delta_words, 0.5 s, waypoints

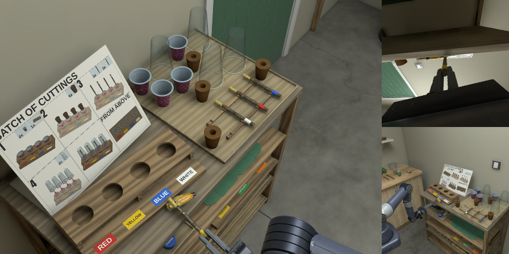R 49 1136 503, -72 -22 66, -70 17 -70, 12. Base. Camera 1139, 1 79 61, 100 -1 0

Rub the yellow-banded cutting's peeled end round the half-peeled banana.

R right 3 up 24 near 4 tipaway 0 close 12 B500500500
